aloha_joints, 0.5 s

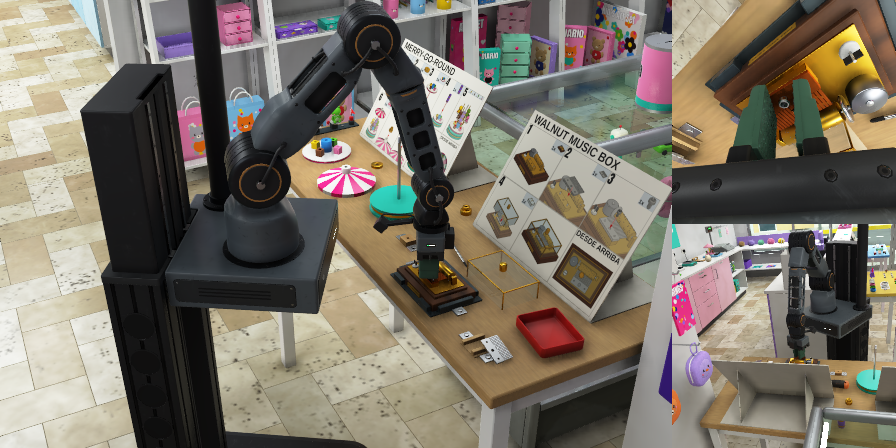R joints -18 35 129 -1 16 -165, 376 102 61, -1 -1 -100, -7 100 -1, 18. Torso joints 586. Base. Camera 400 -1330 1027, -13 85 -51, 99 13 -3
[-0.315, 0.618, 2.256, -0.014, 0.280, -2.886, 0.19, 0.586, 0.000, 0.000, 0.000]

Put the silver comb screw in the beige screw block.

[-0.309, 0.620, 2.254, 0.007, 0.282, -2.480, 0.17, 0.586, 0.000, 0.000, 0.000]
